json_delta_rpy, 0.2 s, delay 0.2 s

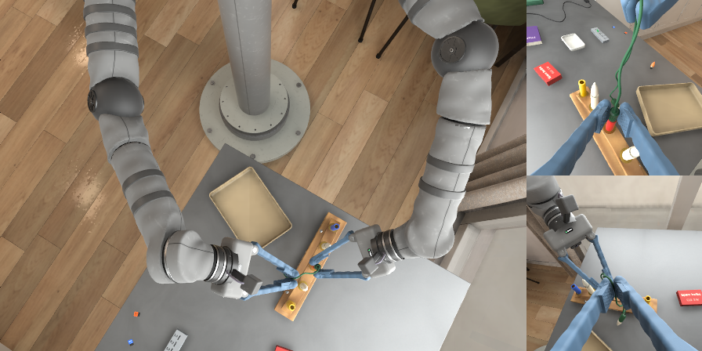R 745 71 1029, 21 76 -62, 96 -26 0, 1. L 730 144 924, 21 -76 -61, -96 -27 0, 12. Camera 695 30 1826, -20 0 -98, 5 100 -1

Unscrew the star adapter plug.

{"right": {"grip": 0.00}, "left": {"position": {"x": 0.4, "y": -0.4, "z": 0.0}, "rotation": {"roll": 0.0, "pitch": 0.0, "yaw": 8.3}, "grip": 0.00}}
